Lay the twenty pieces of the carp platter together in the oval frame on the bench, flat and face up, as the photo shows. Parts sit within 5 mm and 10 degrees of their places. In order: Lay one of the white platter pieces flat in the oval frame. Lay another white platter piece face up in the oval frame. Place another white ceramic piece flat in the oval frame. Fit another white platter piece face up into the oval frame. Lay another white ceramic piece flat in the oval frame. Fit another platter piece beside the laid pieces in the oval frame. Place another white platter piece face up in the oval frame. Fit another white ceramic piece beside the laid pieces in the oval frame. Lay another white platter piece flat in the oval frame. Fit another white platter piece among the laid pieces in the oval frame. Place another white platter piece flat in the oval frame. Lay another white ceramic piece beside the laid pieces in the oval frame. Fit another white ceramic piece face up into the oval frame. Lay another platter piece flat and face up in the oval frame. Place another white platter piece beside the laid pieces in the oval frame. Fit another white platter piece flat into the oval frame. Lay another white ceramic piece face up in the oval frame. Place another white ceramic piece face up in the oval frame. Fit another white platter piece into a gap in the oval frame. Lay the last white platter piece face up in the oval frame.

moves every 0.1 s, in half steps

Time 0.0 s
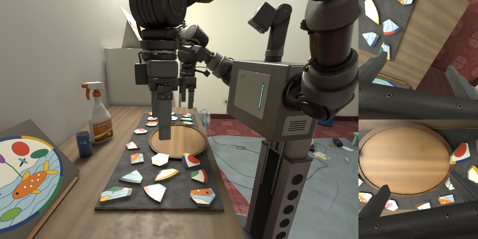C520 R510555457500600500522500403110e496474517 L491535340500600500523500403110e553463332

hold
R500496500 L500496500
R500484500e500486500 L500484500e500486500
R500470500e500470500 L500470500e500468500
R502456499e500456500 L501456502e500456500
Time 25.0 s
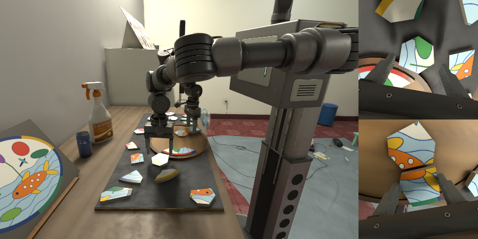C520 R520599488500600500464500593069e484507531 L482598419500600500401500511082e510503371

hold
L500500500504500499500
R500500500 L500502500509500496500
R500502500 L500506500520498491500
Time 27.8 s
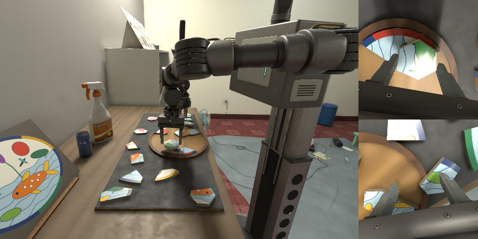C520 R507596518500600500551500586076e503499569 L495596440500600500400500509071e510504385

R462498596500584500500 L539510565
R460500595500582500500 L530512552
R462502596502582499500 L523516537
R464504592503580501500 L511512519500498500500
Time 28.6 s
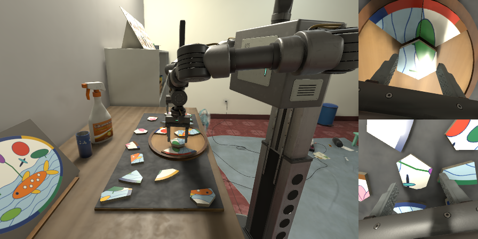C520 R494599550500600499600500507076e528498590 L501599450500600500400500508071e511507396

R497512509
hold
hold
hold
R498510501 L499502498
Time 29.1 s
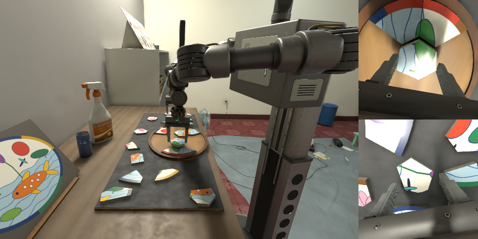C520 R494600551500600500600500505076e528498590 L501599450500600500400500508071e511507396

R498520501 L499508498
R499526503 L499516498
R500524500 L502520499
R500516500 L501518497
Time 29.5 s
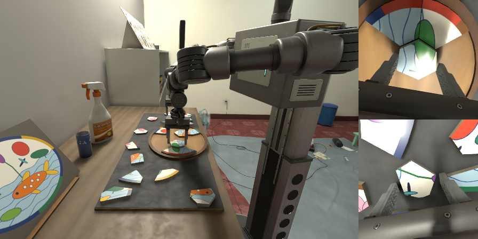C520 R493604551500600500600500505076e527500589 L500602450500600500400500508071e512509396

R502510499501500502485 L502512496500502500510
L501504494500502500507
hold
hold
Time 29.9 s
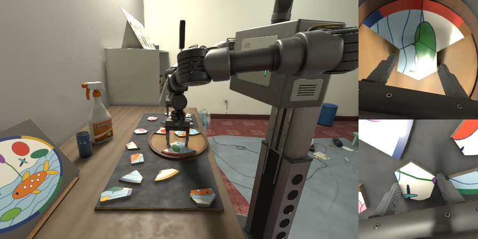C520 R494606551499600500600501505067e526500588 L501604449500600500400500509078e512510395

R500498500
R500488500500500500492 L500492500
R501474497 L502480499
R500460493500492500500 L503468491
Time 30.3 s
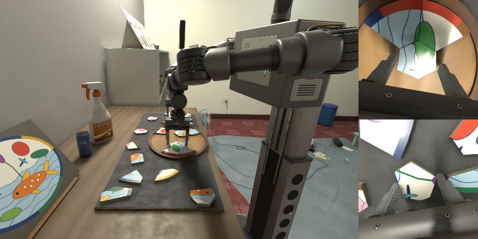C520 R494604551500600500600500505066e527500589 L500602449500600500400500509078e511509395

R499452484500480500500 L506462481500502500506
R500460468500458500500 L510470462500508500500
R499476452502438499500 L514482442500512500500
R497490439502422499500e455488470 L517494425502514499500e492470431
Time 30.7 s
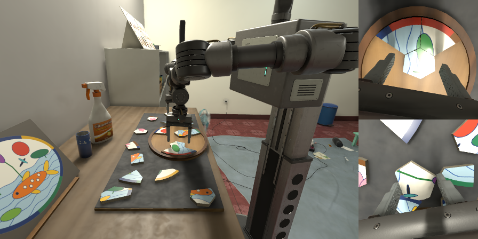C520 R494596546499600500595501531066e525497588 L503596442500600499401500513084e510505387

R497496435502414499500 L519498417502516499500e495466426
R498498433500412500500 L521498413500516500500e500472422
R501500434499408498500 L524498414500516500500e504488420
R501500434499408498500 L522500415500516500500e508492419
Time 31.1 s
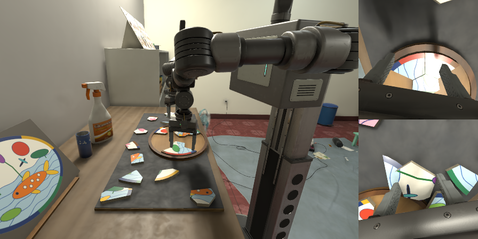C520 R493596532500600500559500581066e514496580 L506596425499600500403499524084e510499371

R499500435500410500500 L520502416499516498500e512494422
R497498432498410501500 L519500414499516498500
R498500433498410501500 L522500415499516498500
R498498433500410500500 L522500415500516500500
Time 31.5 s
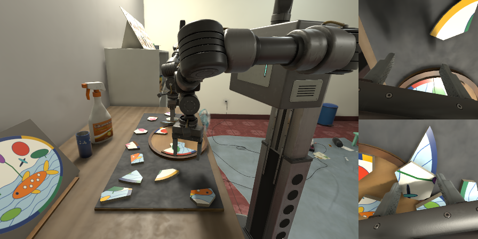C520 R493596519500600500499500600066e504496570 L510596408500600500406500535084e513498355

R500498432500410500500 L523500417500516500500
R500498432500410500500e453496438 L522500415500516500500
R498500433500410500500e456492436 L520500416500516500500
R498500433500408500500 L520500416500516500500
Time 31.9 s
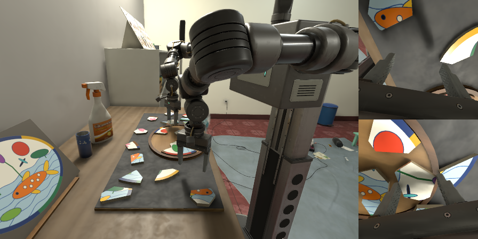C520 R492596505500600500440500580066e494495558 L515596391500600500411499546084e519497338

R498500433499408498500 L522502415499516498500
R499498435500410500500 L520504419500514500500
R499498435498410501500 L519508424500514500500
R498500433498410501500e470492428 L516514438500512500500
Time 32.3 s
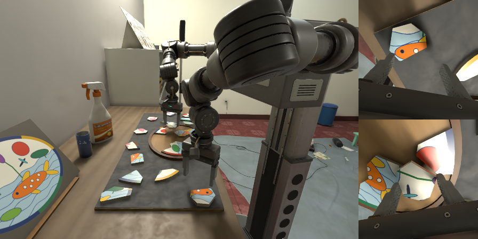C520 R492596492500600500404500528066e487496544 L519597375500600500416500555084e529497323

R498500433500410500500e473494429 L511518456499508498500
R498504436500412500500e477498431 L504516478
R499508442500418500500e480504436 L502510492
R498512455500436500500e486504447
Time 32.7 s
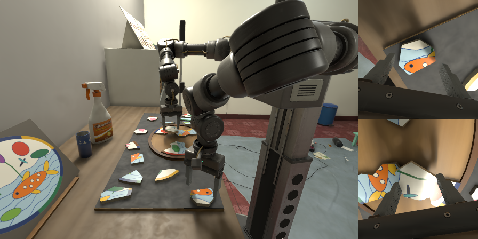C520 R492597479500600500405500467066e483495530 L520600369500600500418500558084e532498318

R499514470500454500500 L501502502
R500512483499474498500
R500508493
R500504500
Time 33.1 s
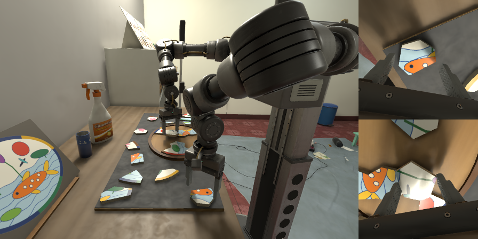C520 R491599474500600500415500448066e482497525 L520600369500600500418500558084e532499319

hold
hold
R502500499501500502500
hold
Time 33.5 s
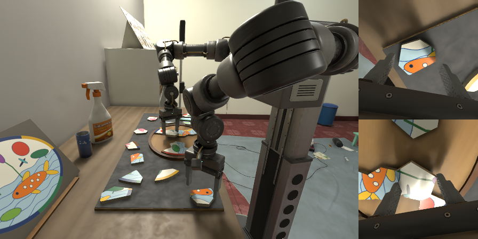C520 R491599475500600500415500448066e482497525 L520600369500600500418500558084e532499319

hold
hold
hold
R499498503
R499500503
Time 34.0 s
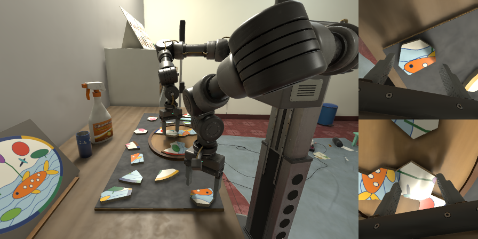C520 R491599474500600500415500448066e481497524 L520600369500600500418500558084e532499319

hold
hold
hold
R501502502
R501506502500498500500
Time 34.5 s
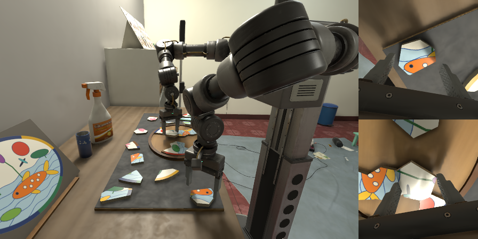C520 R491600475500600500415500448066e482497525 L520600369500600500418500558084e532499319

R501514502
R501518502
R502514503
R501508504500500500510
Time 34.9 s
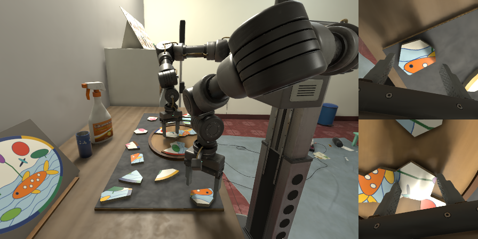C520 R492603475500600500415500447066e482499525 L520600369500600500418500558084e532499319

R501502504500500500507
hold
hold
hold
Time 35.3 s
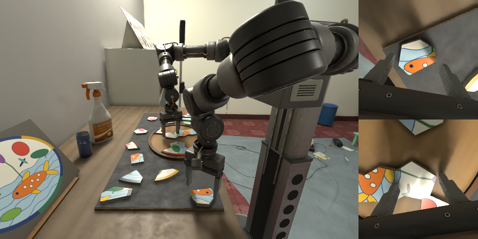C520 R492603476500600500415500447073e482500525 L520600369500600500418500558084e532499319

R499492498
R500482500500502500500
R496472501500510500500
R491468504500520500500
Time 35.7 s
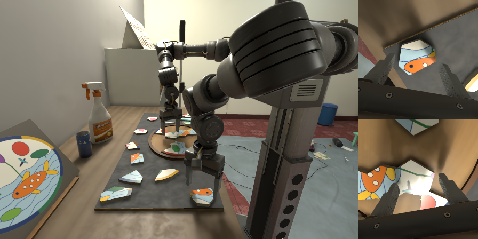C520 R491599476500600500413500451073e482498526 L520600369500600500418500558084e532499319

R480472509500540500500
R469484514500560500500
R458492517500576500500
R452498518500584500500
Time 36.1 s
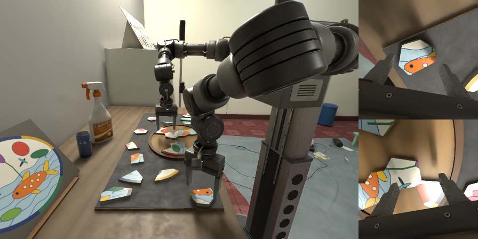C520 R484596479500600500400500493073e483495530 L520600369500600500418500558084e532499319

R453500520500586500500e505500521
R455500519500588500500e505502518
R452500518500588500500e503506515
R454500517500588500500e505506514
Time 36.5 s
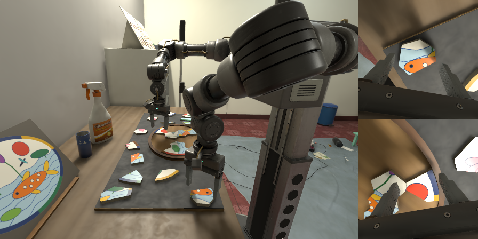C520 R475596482501600500414501551073e484496534 L520600369500600500418500558084e532499319

R453500520501588502500
R453500520501588502500
R453502520501586502500
R452500518498588501500 L500498500
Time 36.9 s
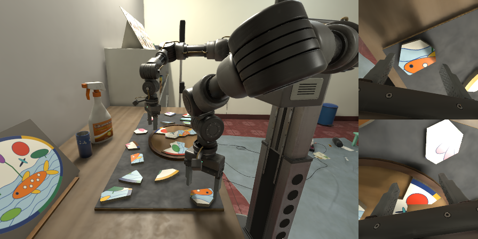C520 R466596486500600500454500589073e484498536 L520600369500600500418500558084e532499319

R452498518498588501500
R453498520500588500500
R455500519500588500500
R454502517501588502500
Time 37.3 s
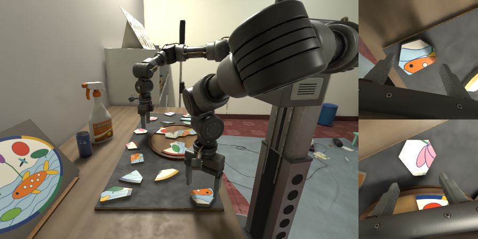C520 R455596490500600499522501598073e485501537 L520600369500600500418500558084e532498319

R454504517501584502500
R457510515500580500500
R466514514500564500500e498512489
R476516511500544500500
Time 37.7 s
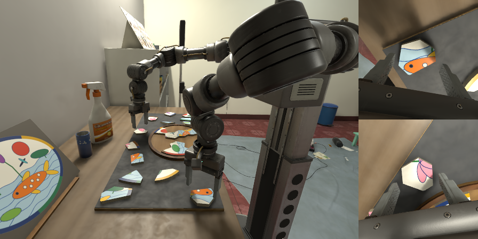C520 R447598493500600500567500575073e485504535 L520600369500600500418500558084e532499319

R487514506501524502500
R496510501
R502506499500502500500
hold
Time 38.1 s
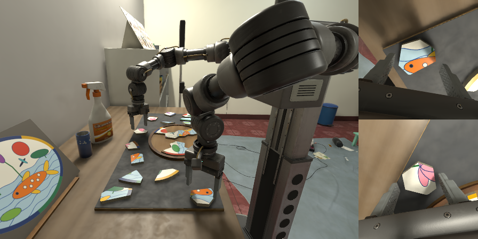C520 R446600494500600500572500570073e484506534 L520600369500600500418500558084e532499319

hold
hold
R498512501
R498522501
R500528500
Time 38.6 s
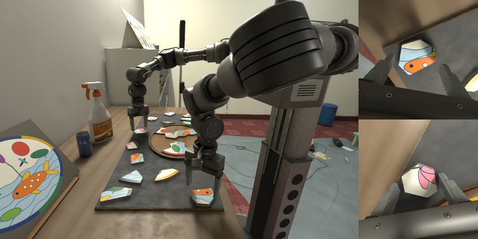C520 R446602494500600500572500570073e484507533 L520600369500600500418500558084e532499319

R500524500
R500518500
R500508500500500500485
R500502500
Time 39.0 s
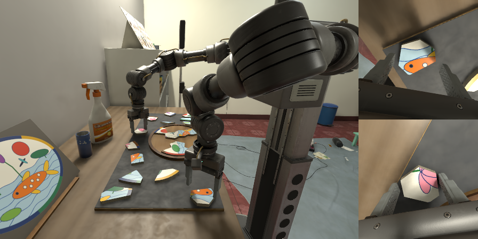C520 R446606494500600500572500570071e484510532 L520600369500600500418500558084e532499319

hold
hold
R500498500
R500488500500500500492
R502476499500498500500
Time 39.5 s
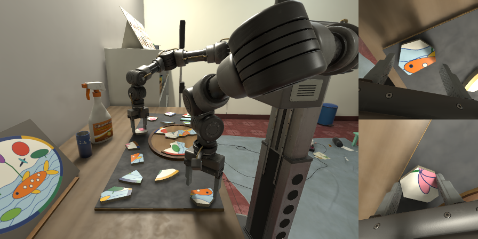C520 R446605494500600500572500570064e484509533 L520600369501600500418500558084e532499319

R507460495500492500500
R513452491500480500500
R525460483500460500500
R536474471500438500500
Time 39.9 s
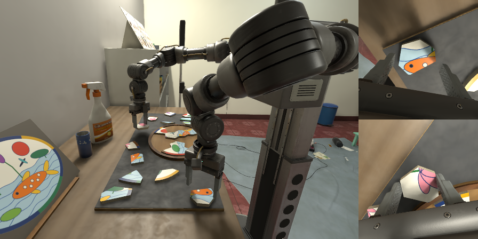C520 R450597491500600500557500582064e484504535 L520600369500600500418500558084e532499319

R546488464500422500500
R551496461500414500500e495480489
R552500460500412500500
R552500460500410500500
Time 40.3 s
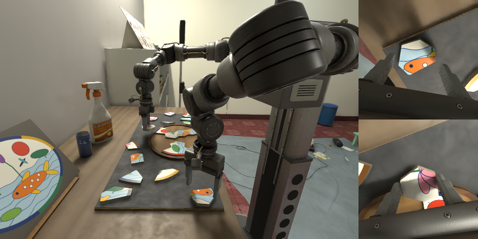C520 R459596483499600500500500600064e484500533 L520600369501600500418500558084e532499319

R552500460502410499500
R552498460499410498500
R552498460499410498500
R551500461500412500500
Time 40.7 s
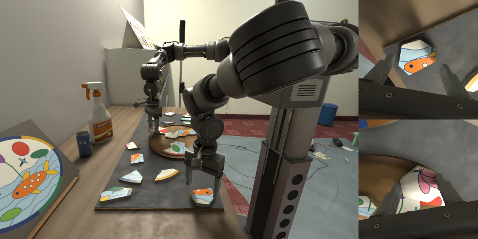C520 R470596475500600500440500580064e482499529 L520600369500600500418500558084e532499319

R552500460500410500500e491488462
R552500460500412500500e492486460
R554500458500410500500
R552500460500412500500
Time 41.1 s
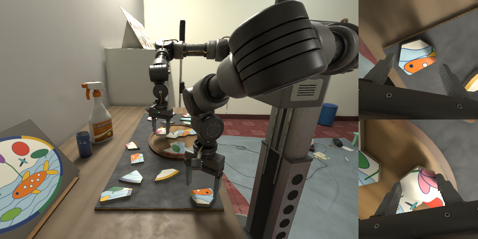C520 R481596467499600500404499530064e481496520 L520600369500600500418500558084e532499319

R551504461499414498500
R547508463499418498500
R537514472502434499500
R525514480500454500500
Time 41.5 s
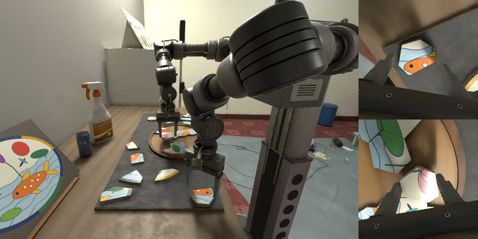C520 R489598460500600500402500478064e480497512 L520600369500600500418500558084e532499319

R515512490500476500500
R507508495
R500504500500498500500
hold
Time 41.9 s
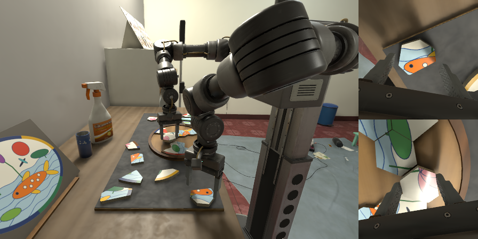C520 R490600459500600500404500471064e480498510 L520600369500600500418500558084e532499319

R500500500
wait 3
R500502500
R498506501500502500500
R498514501
